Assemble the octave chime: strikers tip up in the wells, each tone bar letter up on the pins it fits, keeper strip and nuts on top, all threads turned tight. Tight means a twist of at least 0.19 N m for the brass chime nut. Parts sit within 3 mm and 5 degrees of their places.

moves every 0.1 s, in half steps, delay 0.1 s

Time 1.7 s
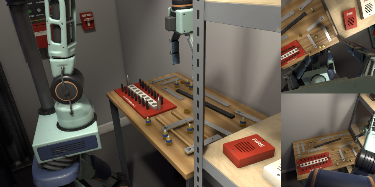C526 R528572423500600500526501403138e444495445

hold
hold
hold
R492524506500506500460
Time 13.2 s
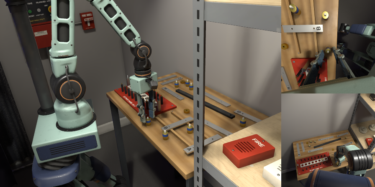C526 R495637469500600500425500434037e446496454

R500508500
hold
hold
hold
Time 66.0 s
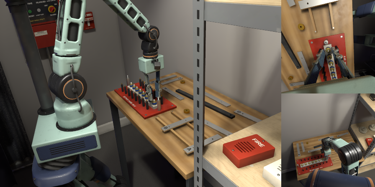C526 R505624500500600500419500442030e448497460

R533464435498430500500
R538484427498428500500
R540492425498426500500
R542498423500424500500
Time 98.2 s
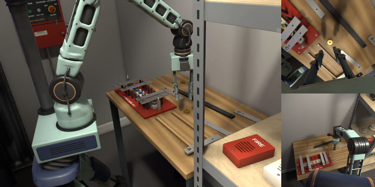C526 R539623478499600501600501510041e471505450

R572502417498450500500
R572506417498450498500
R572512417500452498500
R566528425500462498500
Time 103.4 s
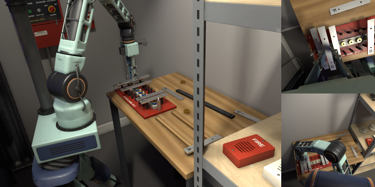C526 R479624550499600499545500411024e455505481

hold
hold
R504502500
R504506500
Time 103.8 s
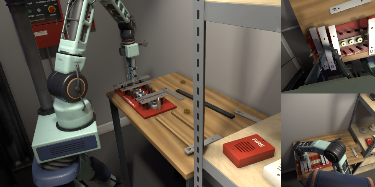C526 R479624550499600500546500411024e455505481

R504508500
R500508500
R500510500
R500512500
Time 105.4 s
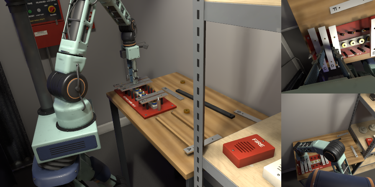C526 R479627550499600500546500411031e456506482

R502478496
R506458486
R521456454
R538464425
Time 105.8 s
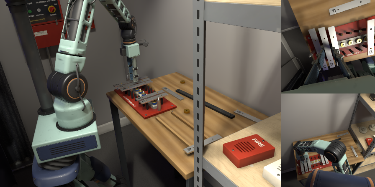C526 R480623549499600500546500411031e455505480

R548478405
R550492403498500500508
R550498403
R550500403498500500510
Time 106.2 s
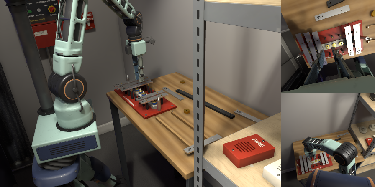C526 R491618528499600500546500411033e450499465

R550500403
R550500403
R548500403
R548500401
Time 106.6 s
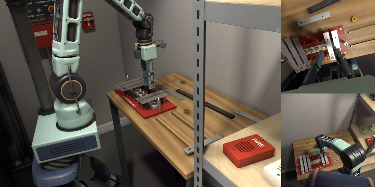C526 R502617507499600500546500411041e448497458

R550500403
R550502403
R550500403
R550500403
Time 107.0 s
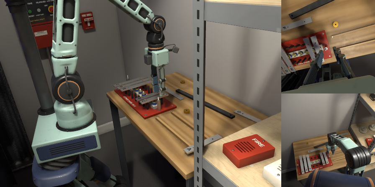C526 R513618486499600500546501411041e449497454

R550500403
R550500403
R548500403
R548500403
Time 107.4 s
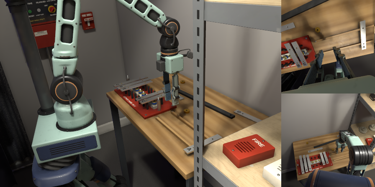C526 R524617464499600500546501411041e454498450

R550500405
R550502401
R550506403
R548516407
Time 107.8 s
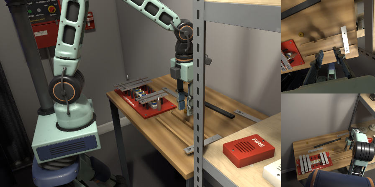C526 R535618443499600500546501411041e463501446

R542538421
R531558439
R519558464
R508544488500500498500
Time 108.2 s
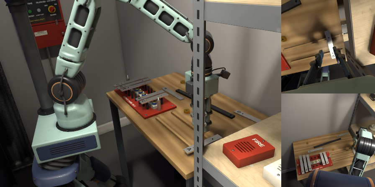C526 R543627427499600500546501411041e474507441

R500524500
hold
hold
hold
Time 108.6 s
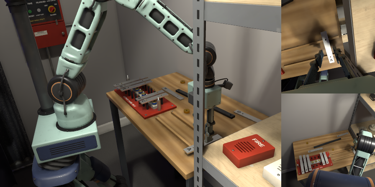C526 R543631426500600500546500411041e475507441

R500518500
R500534500
R500536500
R500524500
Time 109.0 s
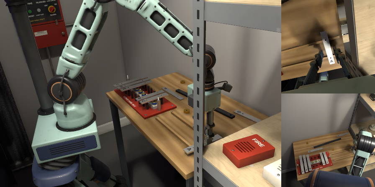C526 R543636426500600500546500411041e478509440

R500512500
R500504500
hold
R500500500500500500475
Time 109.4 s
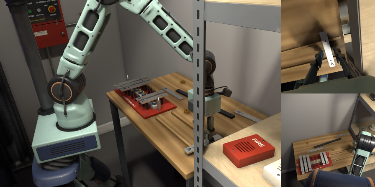C526 R543639426500600500546500411041e479510440

hold
hold
hold
hold
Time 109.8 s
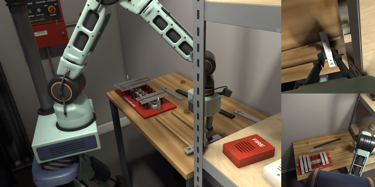C526 R543639426500600500546500411024e479510440

hold
R500496500
R500474500500500500490
R498450504
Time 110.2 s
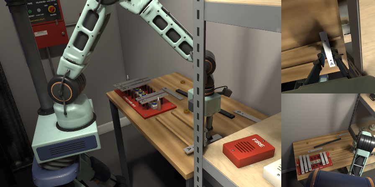C526 R543636426500600500546500411024e478509440

R490426518
R481416536
R467434563
R456462585
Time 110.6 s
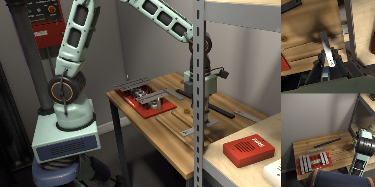C526 R539621434500600500546500411024e466502444

R452484597
R450494599
R448500599
R448500599
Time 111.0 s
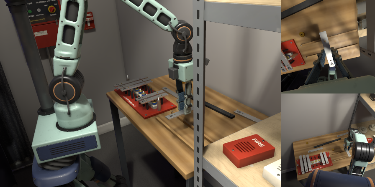C526 R528619456500600500546500411024e456498449

R450500601
R450500601
R450500599
R450498599
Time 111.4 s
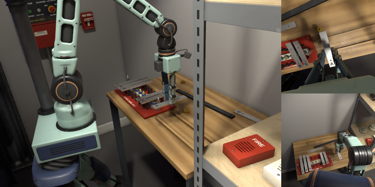C526 R517619477500600499546499411024e450497453

R448500601
R448500601
R450500599
R450502599
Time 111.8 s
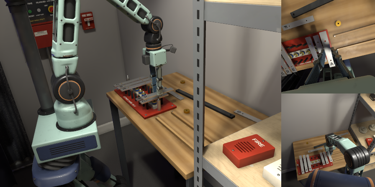C526 R505618499500600499546499411024e448497457

R450508597
R456514587
R471524559
R485528530
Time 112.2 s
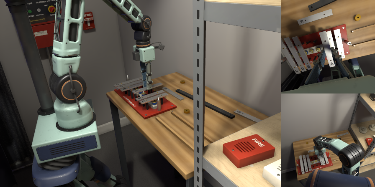C526 R496622517500600499546499411024e451499464

R496520510
hold
R500500498
hold
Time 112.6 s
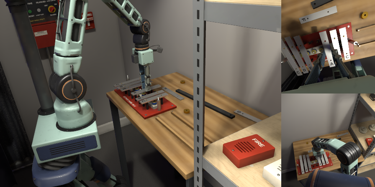C526 R495624518499600500546500411024e452499465

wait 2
R500502500
R500506498
R500508498
R502508500
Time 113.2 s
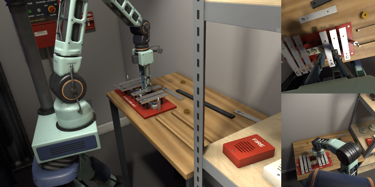C526 R495625518499600500546500411024e453499465

R502510500
R500510500
R498506500
hold
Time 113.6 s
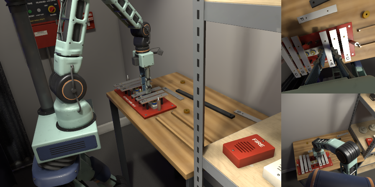C526 R495627518500600500546500411024e454500466

hold
R500500500500500500510
R500500500500500500507
hold
hold
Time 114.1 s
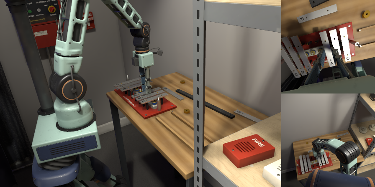C526 R495627518500600500546500411031e454500466

R502498500
R512482494
R526468487500504500500
R557476469500514500500
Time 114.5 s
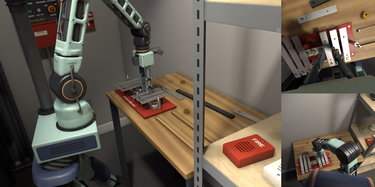C526 R497625517500600500546500411031e453499465

R587492454500524500500
R603504448500534500500
R605506446500542500510
R599508448500546500500
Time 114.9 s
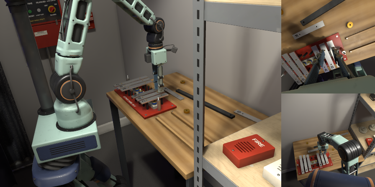C526 R516623508499600500526501404031e461502464

R601510446500548498500
R603510446500550498500
R603510448500550498500
R603510448498548498500
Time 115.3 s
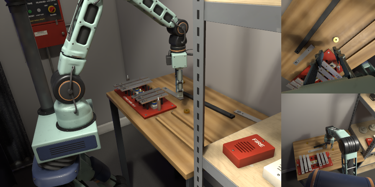C526 R538625496499600501490501401041e473508465

R601508446498546500500
R601508448500546498500
R601510448500548498500
R601510448500548498500
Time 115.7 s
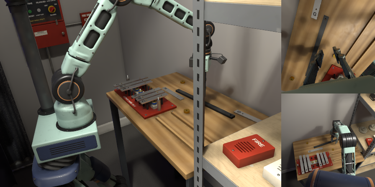C526 R561627485499600500455500410041e487518465

R603510446500548498500
R603508446500548498500
R601510450500546498500
R599512450500536498500
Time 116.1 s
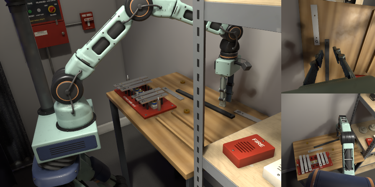C526 R583629473499600500426499432041e503535463

R593516454500526498500
R569522465500516498500
R540526481
R520516492
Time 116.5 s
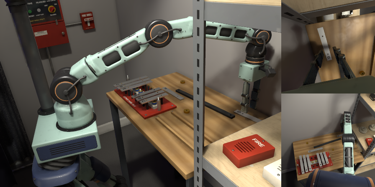C526 R599633465498600501416499446041e514556458

R508504500500500496500
hold
hold
R500516500
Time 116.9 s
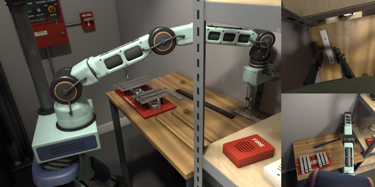C526 R601635464500600501415500447041e514556458

R500532500
R500534500500498500500
R502524500500498500475
R500512500
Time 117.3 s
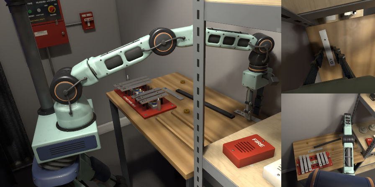C526 R601640464500600501416500446041e515558458

hold
hold
hold
hold
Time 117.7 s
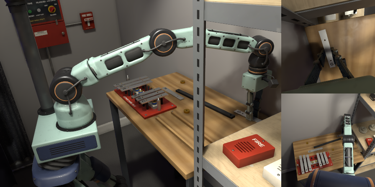C526 R601641464500600501416500446024e514558458

R500496500
R498474502
R488452506500498500500
R460440523498488500500
